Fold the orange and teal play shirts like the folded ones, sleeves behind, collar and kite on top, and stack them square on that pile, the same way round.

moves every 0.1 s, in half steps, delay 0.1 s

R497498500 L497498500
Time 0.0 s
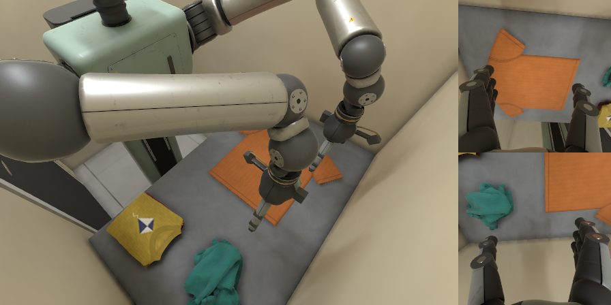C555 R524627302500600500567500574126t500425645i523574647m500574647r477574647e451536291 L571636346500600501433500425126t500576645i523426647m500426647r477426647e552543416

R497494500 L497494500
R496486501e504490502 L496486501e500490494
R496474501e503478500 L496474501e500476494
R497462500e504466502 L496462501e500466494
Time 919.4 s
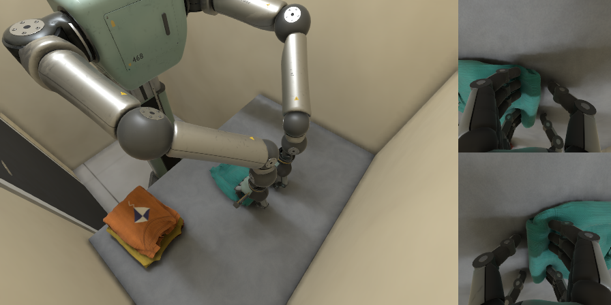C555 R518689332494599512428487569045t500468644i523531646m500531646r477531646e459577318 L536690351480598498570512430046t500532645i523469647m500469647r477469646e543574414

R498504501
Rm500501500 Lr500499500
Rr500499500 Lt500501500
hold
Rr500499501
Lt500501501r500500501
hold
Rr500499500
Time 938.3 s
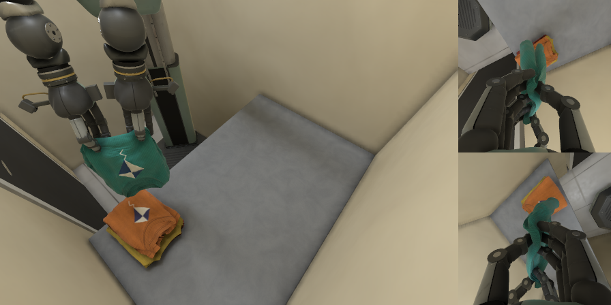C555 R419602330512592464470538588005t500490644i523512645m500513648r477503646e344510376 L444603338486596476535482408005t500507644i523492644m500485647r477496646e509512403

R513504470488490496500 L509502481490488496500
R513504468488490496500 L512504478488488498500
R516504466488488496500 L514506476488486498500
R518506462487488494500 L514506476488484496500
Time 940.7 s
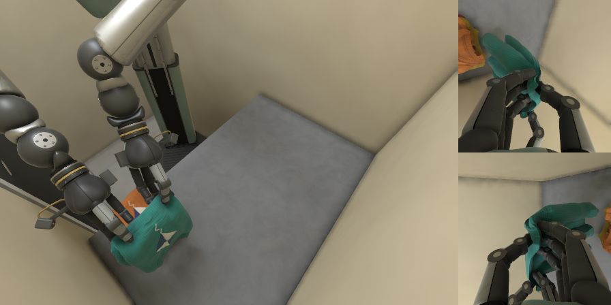C555 R444615280560556443455583534005t500490644i523512645m500513648r477502645e351541371 L460617301532569435566434464005t500507644i523492644m500485647r477497646e487528391

R505502495496498497500 L503502496496496497500
R502498498
hold
R499498504
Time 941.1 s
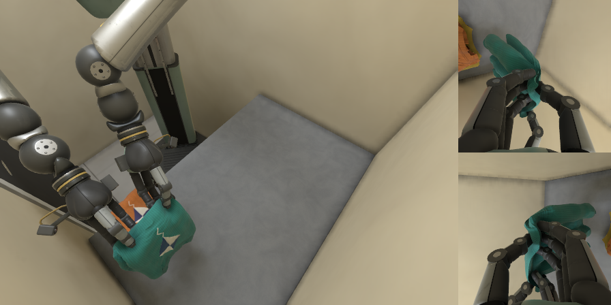C555 R445616278562554443456584532005t500490644i523512645m500513648r477502645e353544371 L461617300534567434566433467005t500507644i523492644m500485647r477497646e484530390

hold
hold
hold
R502498502 L503498505
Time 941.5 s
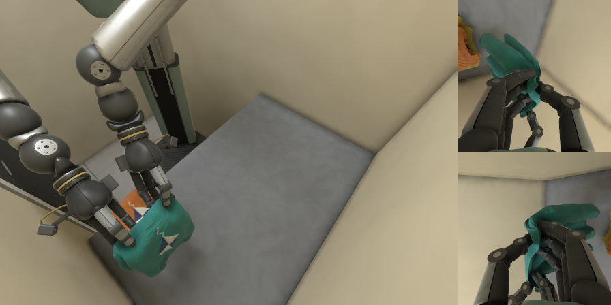C555 R445616278562554443456584532005t500490644i523512645m500513648r477502645e353544371 L461617300534567434566433467005t500507644i523492644m500485647r477497646e484530390

hold
hold
hold
hold
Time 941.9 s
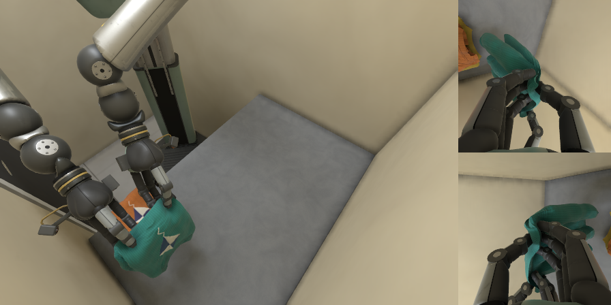C555 R446616278562554443456584532005t500490644i523512645m500513648r477502645e353544371 L461617300534567434566433467005t500507644i523492644m500485647r477497646e485530390

hold
hold
hold
hold
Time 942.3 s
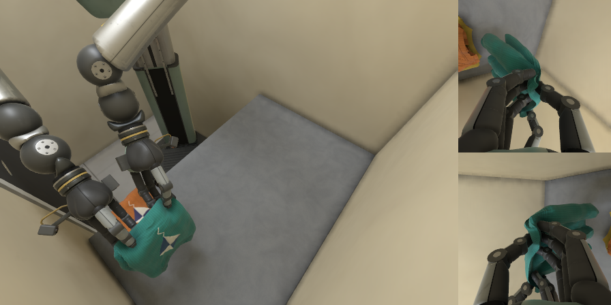C555 R446616278562554443456584532005t500490644i523512645m500513648r477502645e353544371 L461617300534567434566433467005t500507644i523492644m500485647r477497646e485530390

hold
hold
hold
hold
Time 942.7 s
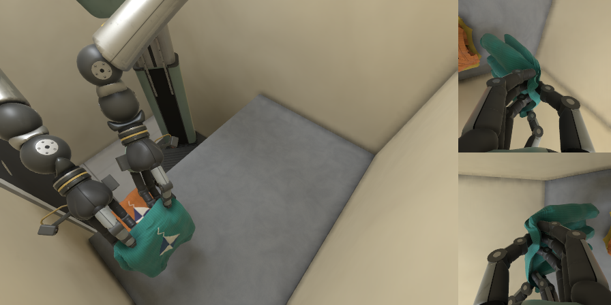C555 R446616278562554443456584532005t500490644i523512645m500513648r477502645e353544371 L461617300534567434566433467005t500507644i523492644m500485647r477497646e485530390

hold
hold
hold
hold
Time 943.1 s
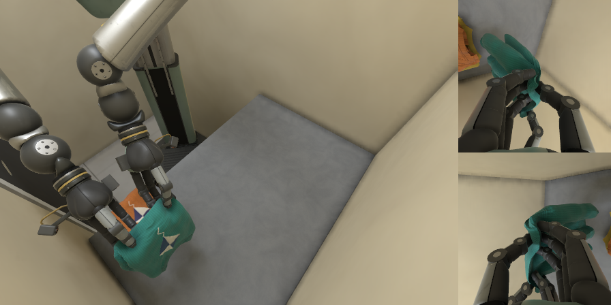C555 R446616278562554443456584532005t500490644i523512645m500513648r477502645e353544371 L461617300534567434566433467005t500507644i523492644m500485647r477497646e485530390

hold
hold
Re504516501
Re495528503
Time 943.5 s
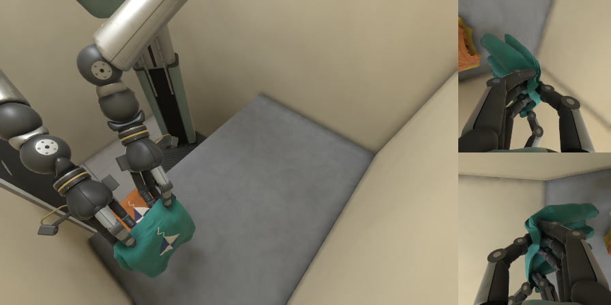C555 R446616278562554443456584532005t500490644i523512645m500513648r477502645e353544371 L461617300534567434566433467005t500507644i523492644m500485647r477497646e485530390

R499498504e493540503
Re493544505
Re497542506
R500496502e501544506
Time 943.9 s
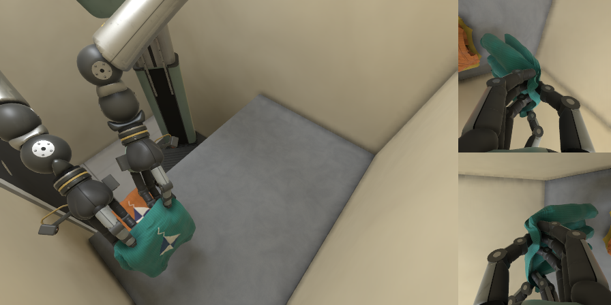C555 R446616278562554443456584532005t500490644i523512645m500513648r477502645e350550371 L461617300534567434566433467005t500507644i523492644m500485647r477497646e485530390

Re503544509
Re505544509
Re509538508
Re511540510
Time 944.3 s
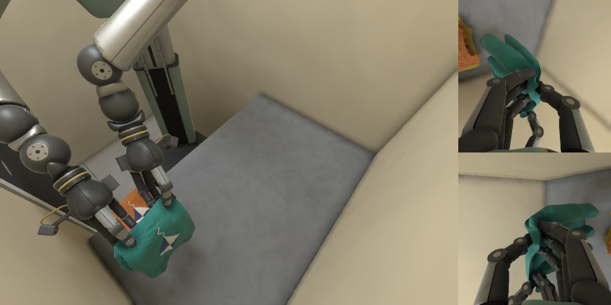C555 R446616278562554443456584532005t500490644i523512645m500513648r477502645e349559373 L461617300534567434566433467005t500507644i523492644m500485647r477497646e485530390

R501496504e514540510
Re516538511
Re518536511
Re520536511
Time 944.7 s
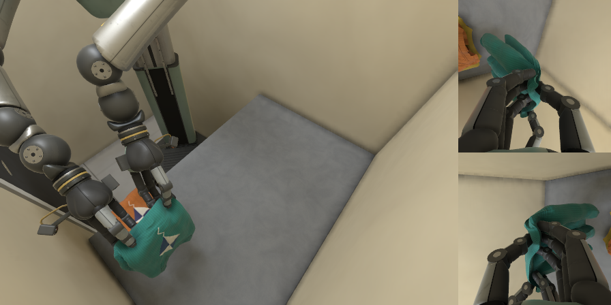C555 R446616278562554443456584532005t500490644i523512645m500513648r477502645e349567375 L461617300534567434566433467005t500507644i523492644m500485647r477497646e485530390

Re524534514
Re526532514
Re524526512
hold
